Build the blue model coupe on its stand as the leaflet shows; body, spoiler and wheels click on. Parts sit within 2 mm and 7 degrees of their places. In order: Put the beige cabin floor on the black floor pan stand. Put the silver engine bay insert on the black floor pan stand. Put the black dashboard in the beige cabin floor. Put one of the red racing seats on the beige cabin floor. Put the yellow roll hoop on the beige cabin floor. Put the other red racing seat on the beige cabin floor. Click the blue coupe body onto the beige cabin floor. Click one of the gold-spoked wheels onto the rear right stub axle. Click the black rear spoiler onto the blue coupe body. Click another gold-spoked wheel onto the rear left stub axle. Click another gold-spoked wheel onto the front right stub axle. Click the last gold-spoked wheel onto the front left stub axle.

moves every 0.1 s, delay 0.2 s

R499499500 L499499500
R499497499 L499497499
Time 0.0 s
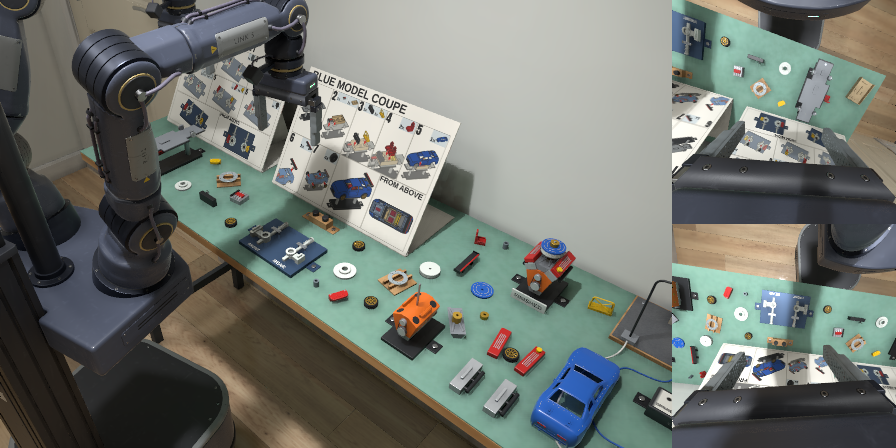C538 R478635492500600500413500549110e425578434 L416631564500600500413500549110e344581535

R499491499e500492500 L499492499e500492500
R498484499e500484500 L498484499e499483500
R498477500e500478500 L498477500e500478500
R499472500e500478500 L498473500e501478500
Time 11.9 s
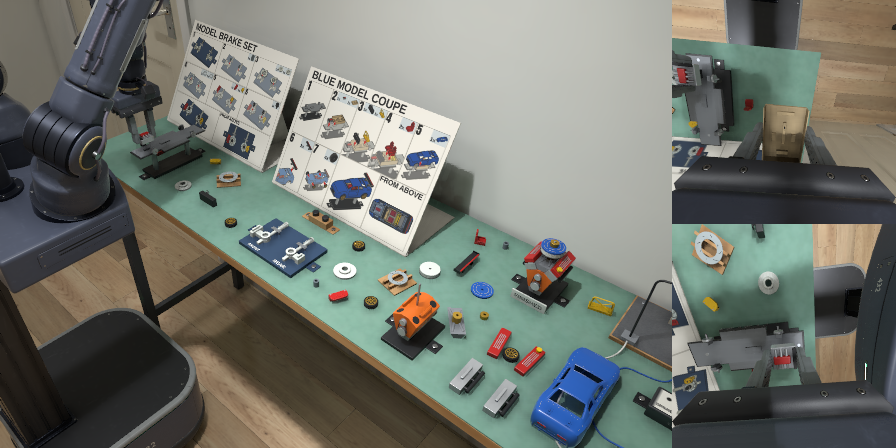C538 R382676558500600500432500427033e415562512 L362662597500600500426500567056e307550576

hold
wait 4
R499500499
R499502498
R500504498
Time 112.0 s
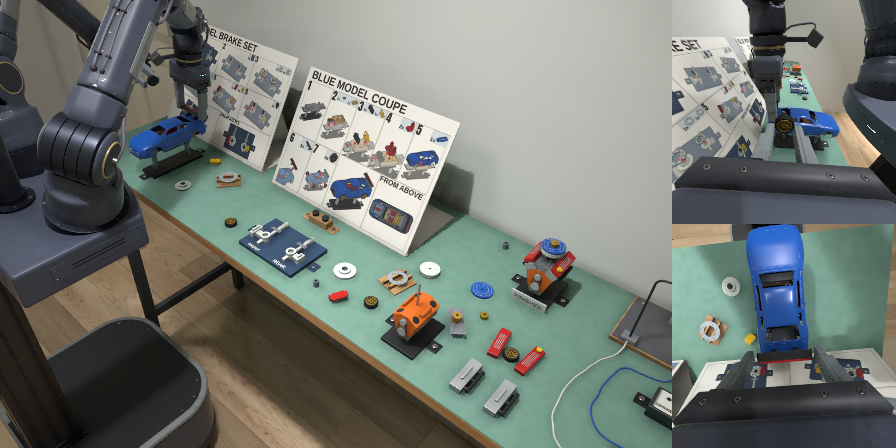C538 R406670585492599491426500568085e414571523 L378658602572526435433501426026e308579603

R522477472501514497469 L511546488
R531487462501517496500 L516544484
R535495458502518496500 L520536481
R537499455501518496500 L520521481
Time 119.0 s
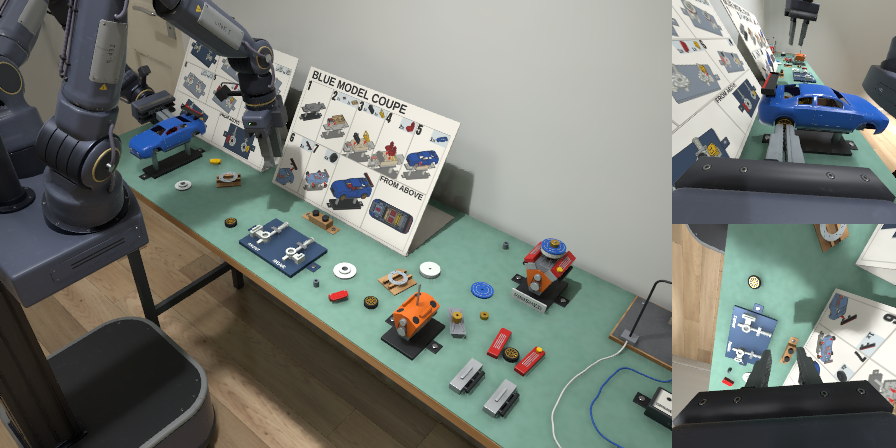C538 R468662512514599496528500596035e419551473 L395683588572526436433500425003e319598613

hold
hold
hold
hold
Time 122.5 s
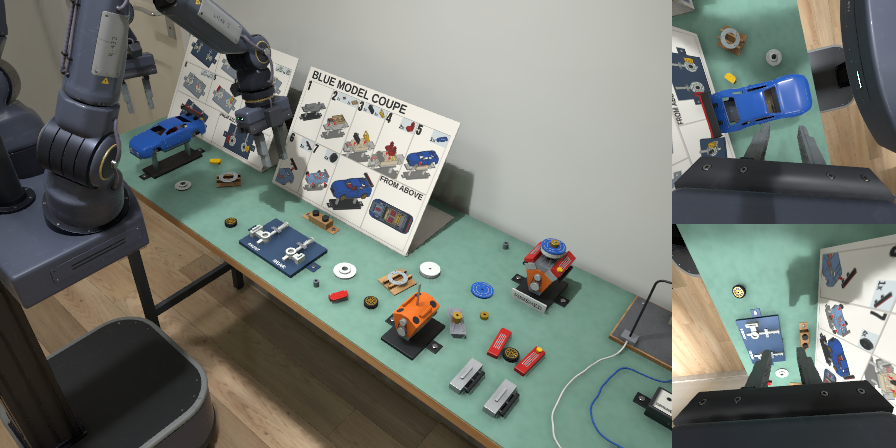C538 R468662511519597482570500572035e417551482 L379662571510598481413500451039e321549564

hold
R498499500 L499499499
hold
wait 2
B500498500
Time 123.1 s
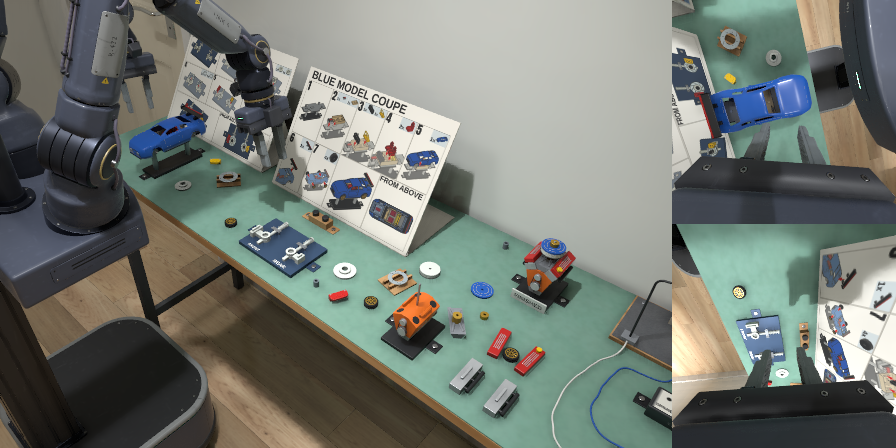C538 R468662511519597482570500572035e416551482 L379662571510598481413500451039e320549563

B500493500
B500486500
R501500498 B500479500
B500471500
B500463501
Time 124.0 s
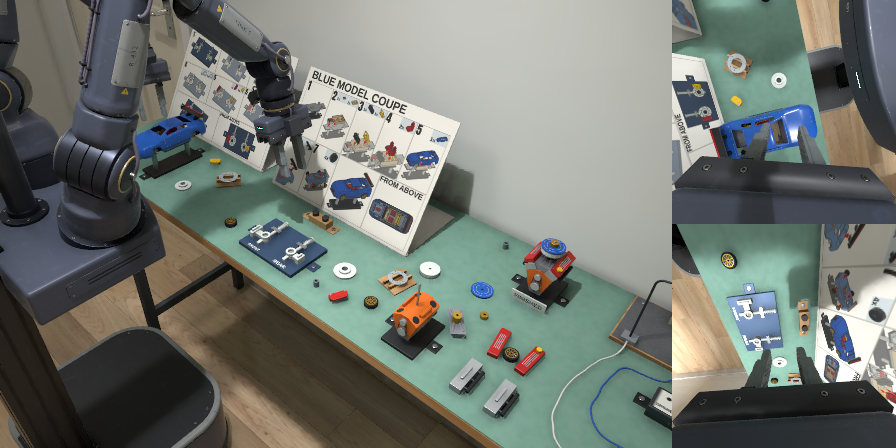C538 R481662500519597482569500572035e429551471 L392662560510598481413500451039e333549552

B500436500
B500433501
B501430501
L500500499 B501428501
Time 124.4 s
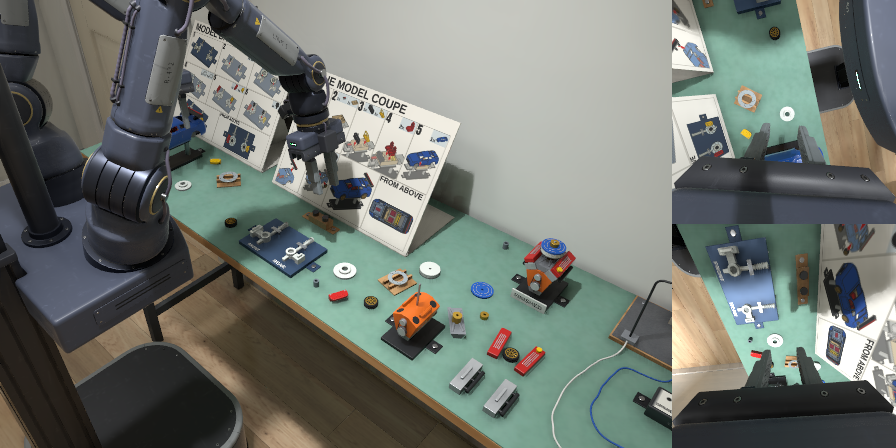C538 R499662483519596482569500572035e448551455 L410662543510598481413500451039e351549535

B501425501
B500426501
B500427501
B500427501
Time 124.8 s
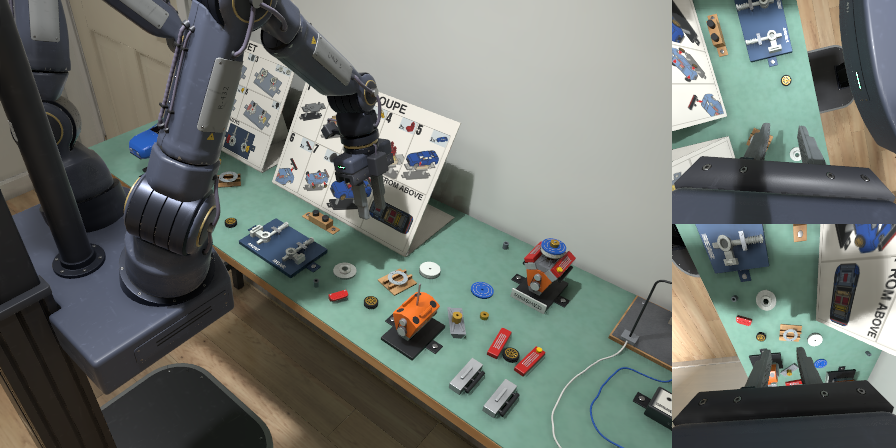C538 R522662463519597482569500572035e470551435 L433662523510598481413500451039e374549515

B501429501
B501431501
B500436500
B500440500
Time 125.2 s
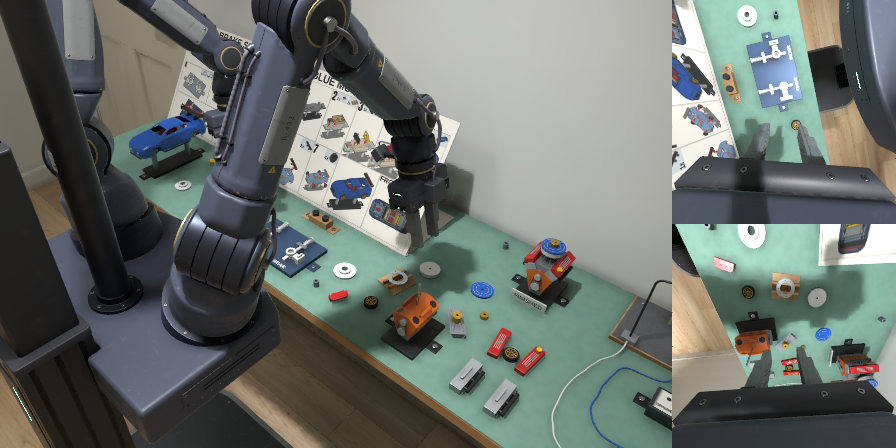C538 R545662443519597482569500572035e494551414 L455662502511598481413500450039e397549494

B500443501
B501448501
B500455501
B500461500
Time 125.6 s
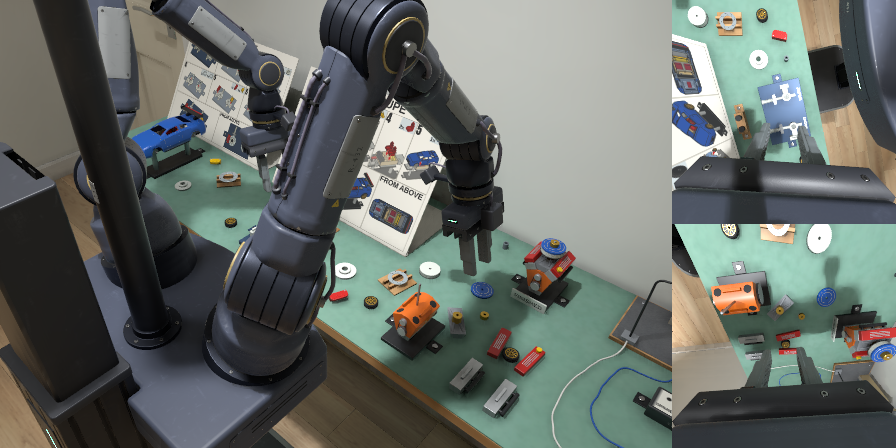C538 R564662426519597482569500573035e513551397 L474662485510598481413500450039e416549477

B500468500
B501475500
B500483501
B500491500
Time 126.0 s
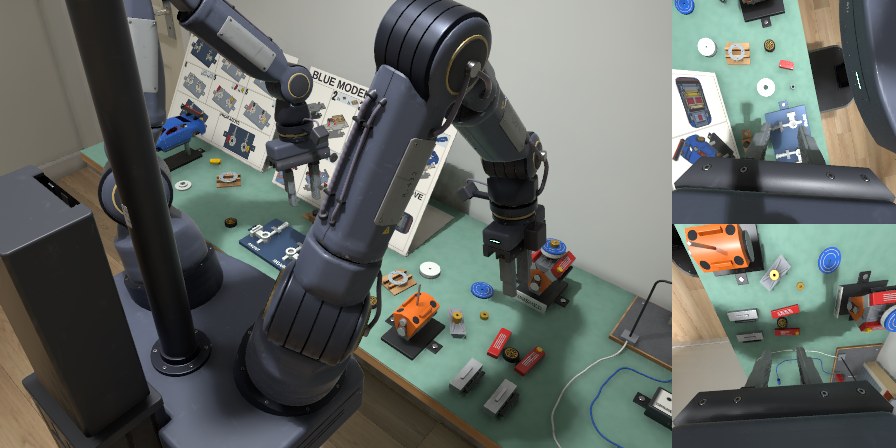C538 R577662415519597482569500573035e526551386 L487662474510598481413500450039e429549466

hold
hold
hold
hold
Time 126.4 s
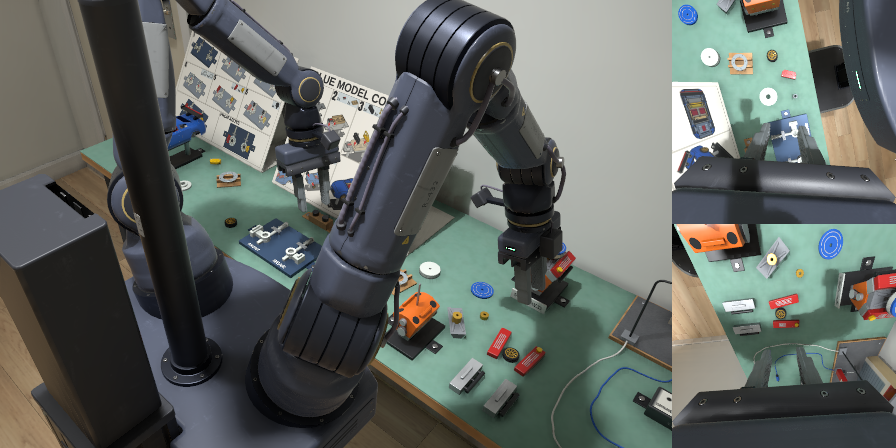C538 R581662412519597482569500573035e529551383 L491662471510598481413500450039e432549463

R498512499 L508501490503501501500
R496526500 L516504481506502503500
R496538500500501500500 L525506472509503504500
R496545500 L530506467510504505500
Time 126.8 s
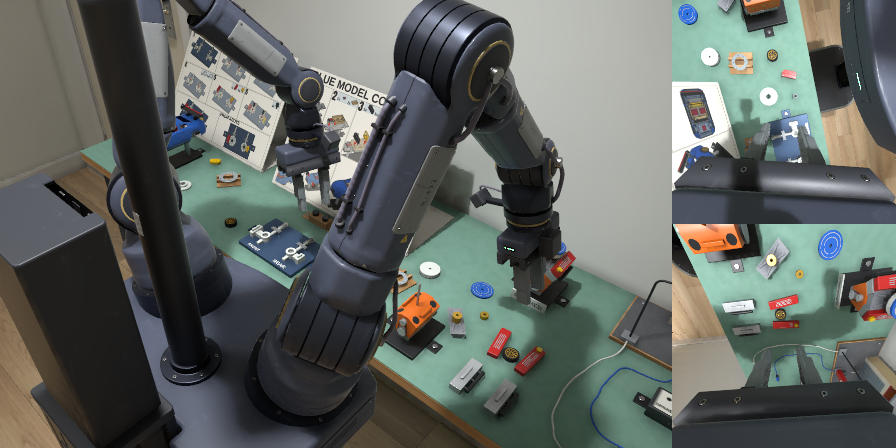C538 R580664412519597482569500573035e530551384 L492662470510598483413500451039e434549462

R498547497 L532506464511504505500
R500543496 L532508464512504505500
R502531496 L530511466512504505500
R502522497 L529516467512504506500
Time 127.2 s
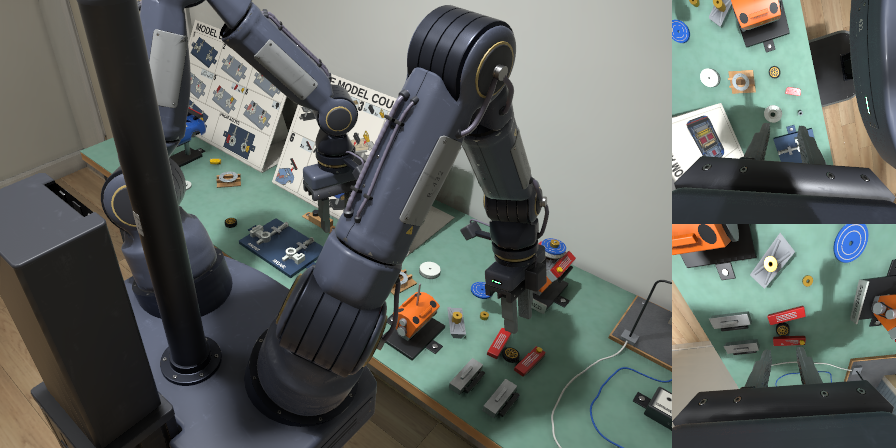C538 R579682412519596481569501572035e535558398 L504665457502600496411500455039e449550453

R501511498 L524527474512505506500
L518537481512505505500
L509542492509503503500
R499499500 L502541499506502501500
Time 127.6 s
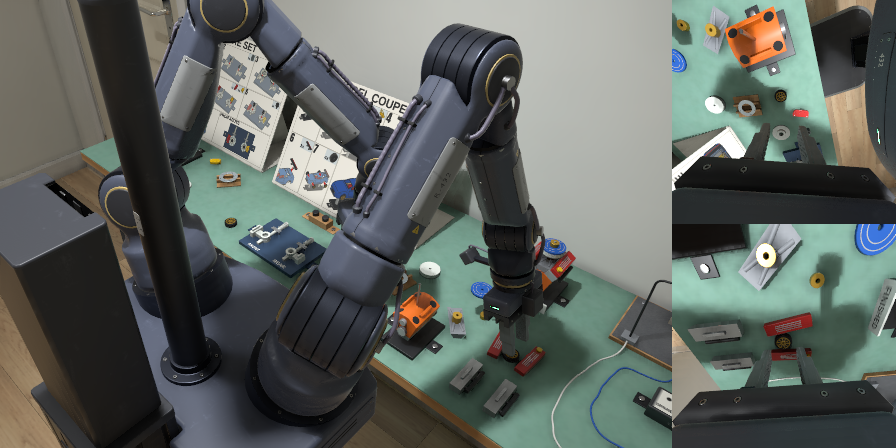C538 R580692411519597482569500572035e540565405 L516673444493599514408500461039e468556436

L499534504
L498522505501501500500
L497512504
hold
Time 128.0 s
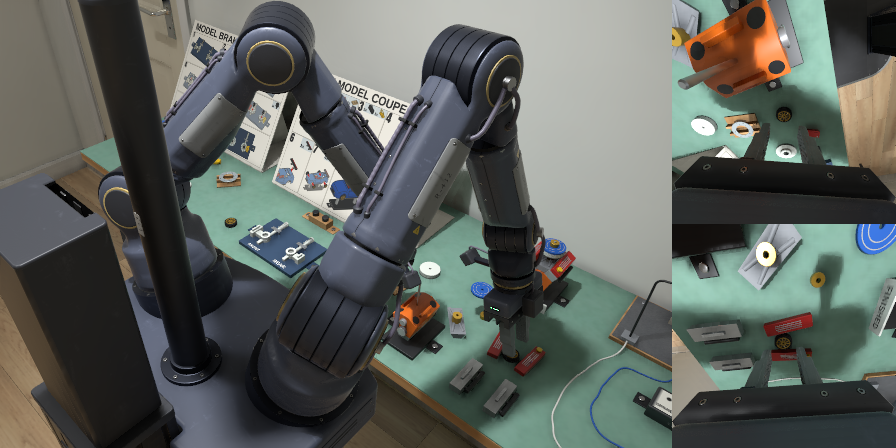C538 R580693411519597482569500572035e540565405 L519689442491597524407500464039e482567426

hold
hold
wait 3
R499499501
hold
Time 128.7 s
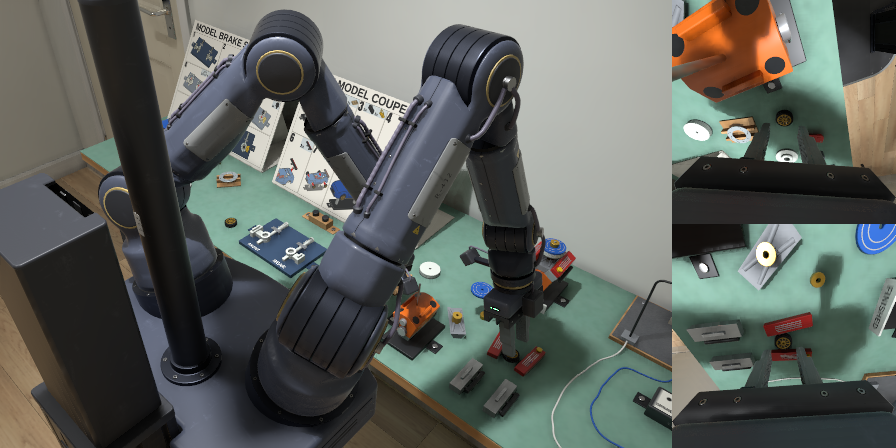C538 R580692411519597482569500572035e540565405 L518692443491596525406500465039e484568425

hold
hold
R499505499 L499505502
R500510498 L498511503
R500511499 L498512503
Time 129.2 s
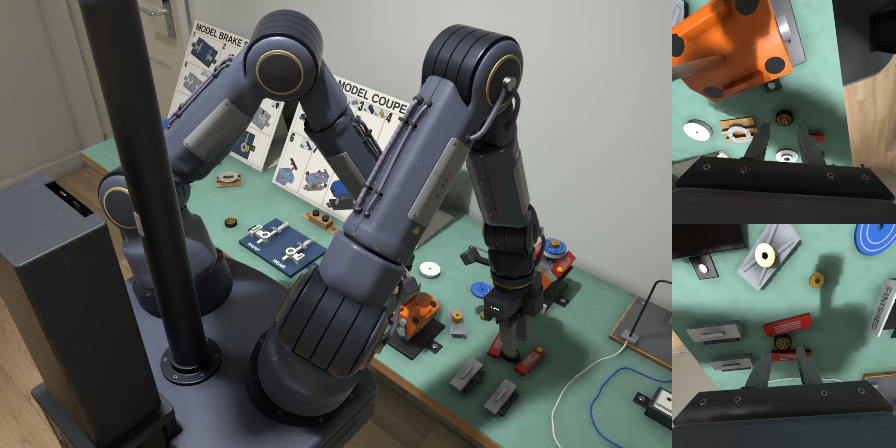C538 R580692411519597482569500572035e540565406 L518692443491596525406500465039e484568425

R500509499 L498509503
R499505499 L498505502
hold
hold
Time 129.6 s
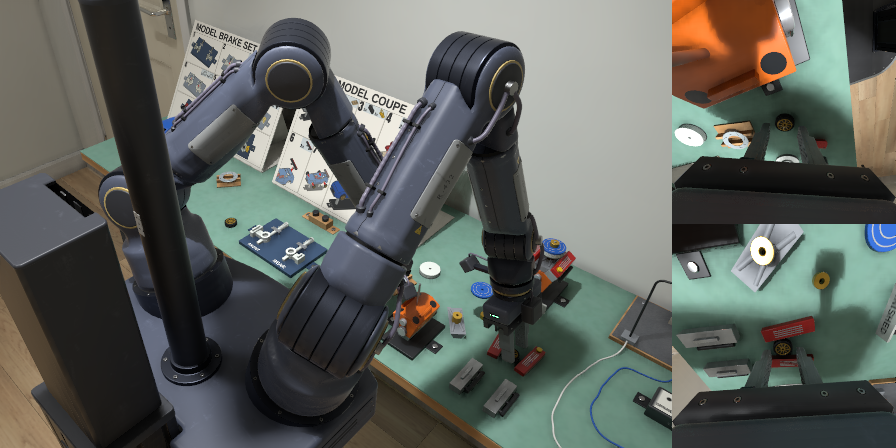C538 R581697410519597482569500572035e542568409 L518697445491596525406500465039e487571425

R499499500500501500481 L499499499500500500477
hold
hold
hold
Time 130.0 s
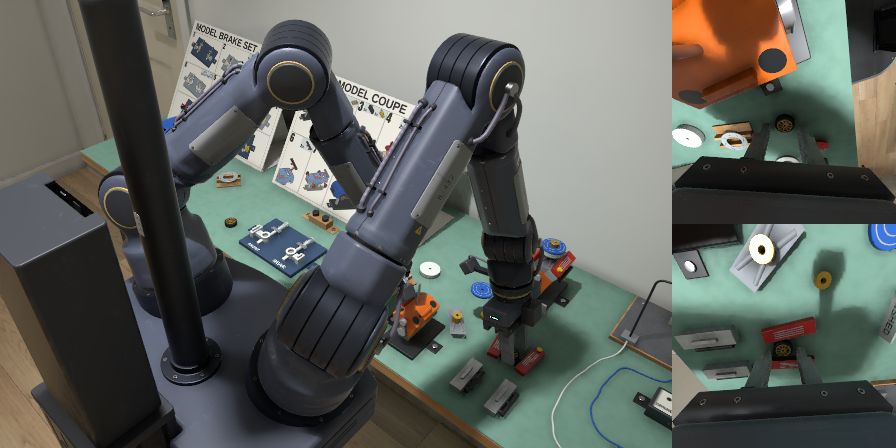C538 R581697410519597482570500572035e542568409 L518697445491596525406500465039e487572425

hold
hold
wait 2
R496485502 L500486497
R493471505501499501500 L501471494499499499500
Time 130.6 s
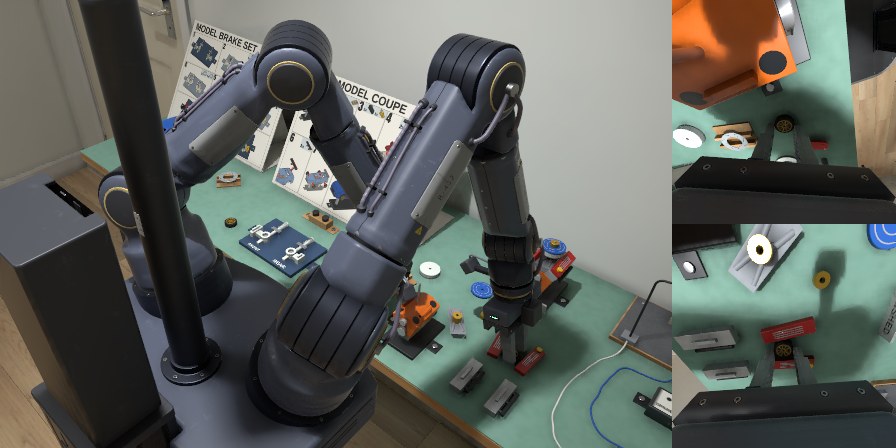C538 R581697410518597482570500571027e542568409 L518697445491596525406500465027e487572425

R490462508505499504500 L498460495494498497500
R489460511508500509500 L495457499489496495500e465469538
R489461512511500512500 L493457504485495494500e459470547
R488463513513500513500 L490460507484495493500e456475547
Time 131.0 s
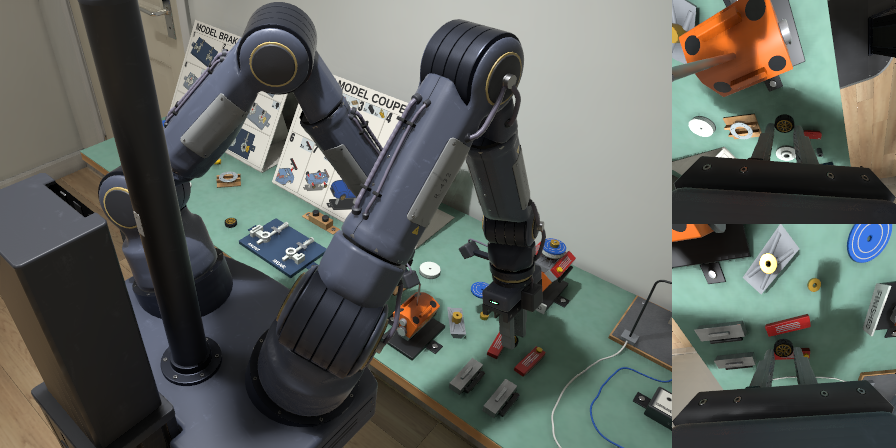C538 R579688412516598485569500572027e539561400 L518687443492597521407500464027e480565428

R485467515514500514500 L486466510483495492500
R483471518513499514500 L483473514484495492500
R481477522513499514500 L479480520484494491500
R478482524513499514500 L476486523484494491500
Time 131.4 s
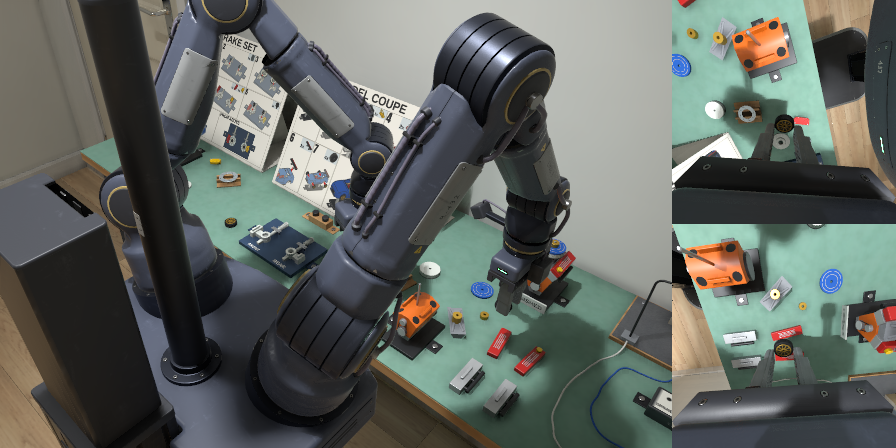C538 R574673418498600502569500572027e539555379 L515671445502600499410501457027e462554447

R475488527513500514500 L473491525484495490500
R473492530513500514500 L472494527484495490500
R472494532513499515500 L471495528484495490500
R471494532514499515500 L470495529485495490500
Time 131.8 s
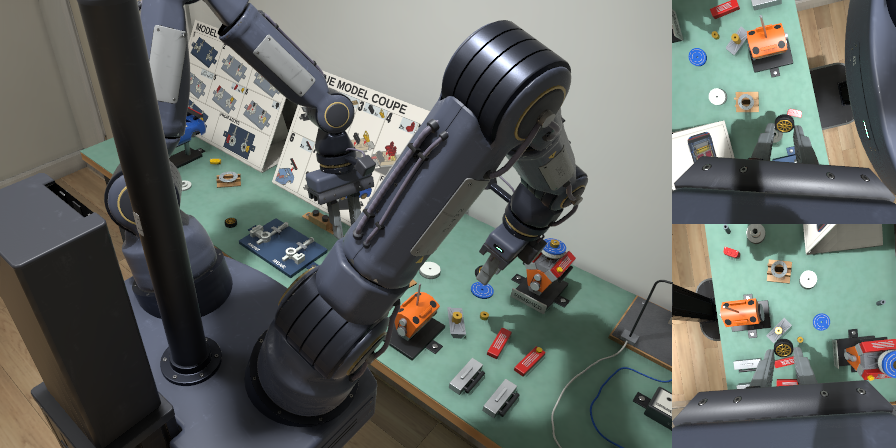C538 R566665427481596518568500573027e541555373 L507665453514597479413502450027e442551464

R471494532514500514500 L470495529485495490500
R471494532513500514500 L470495529485495490500
R474494530512500513500 L473495528486495491500
R475494528512500513500 L474495526486495491500
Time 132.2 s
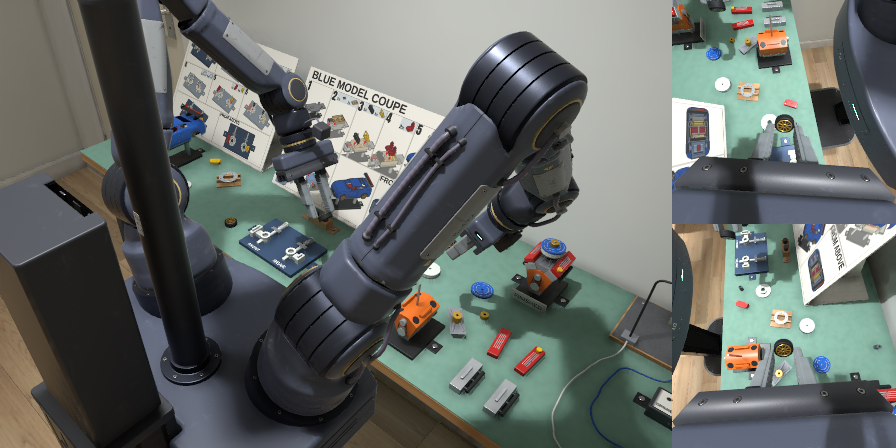C538 R555663440461585536568500573027e546558374 L495663465530586460418502443027e426554473

R480495521510500510500 L479496520489497493500
R486496514507500507500 L485497513493498495500
R493498507 L492498507496499497500
hold
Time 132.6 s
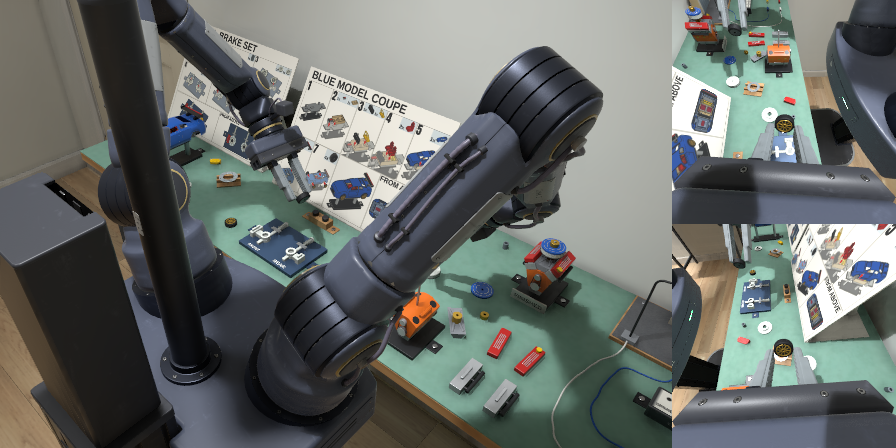C538 R544660453447569549568500574027e552562377 L484661477545571446423501437027e419557479

hold
hold
hold
hold
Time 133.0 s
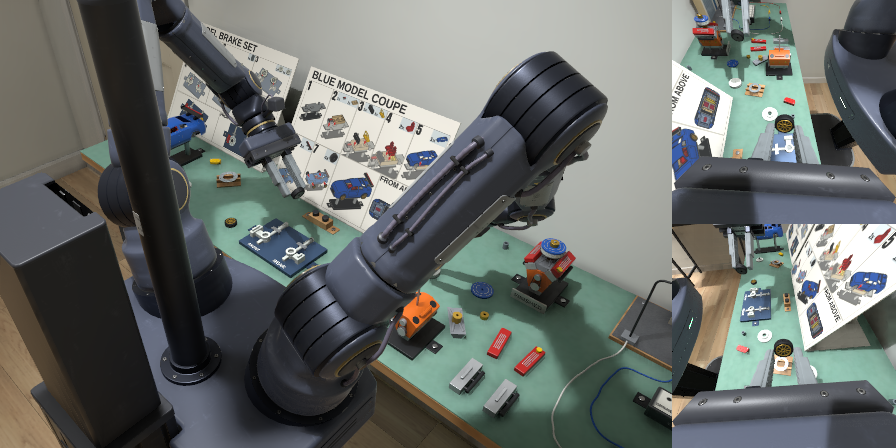C538 R542660456444565552568500574027e553563377 L481660480548567443423500436027e418558480

R499500498 L500500498
hold
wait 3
B500503500
B500510500
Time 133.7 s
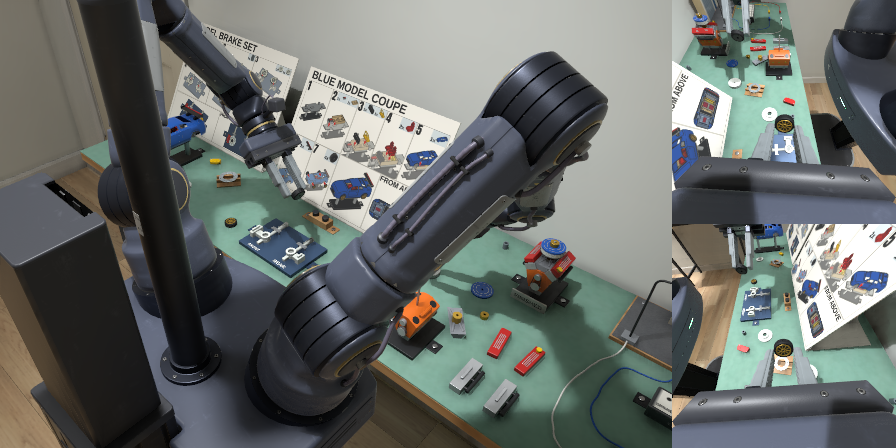C538 R542660455444565552568500574027e553563377 L481660479548567443423500436027e418558480

B500518500
B500525500
B500533500
B500540500
